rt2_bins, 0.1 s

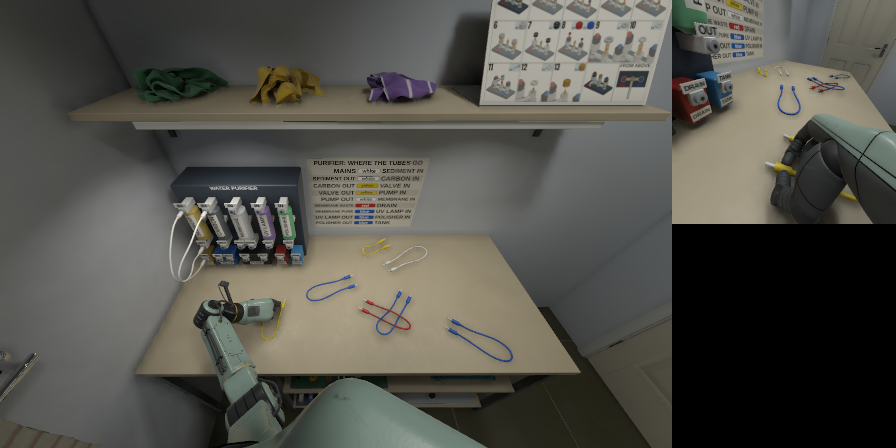R 522 -367 -3, 23 -40 -89, -87 -50 0, 1, tips 23 41 128, 25 67 130, 8 54 76, -13 52 68. Base. Head -63 43. Camera 67 -74 885, 33 -66 -68, -89 -45 0

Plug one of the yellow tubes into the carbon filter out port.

0 130 128 137 129 126 128 255 128 127 128 128 129 129 128 128 128 127 128 127 128 128 128 128 128
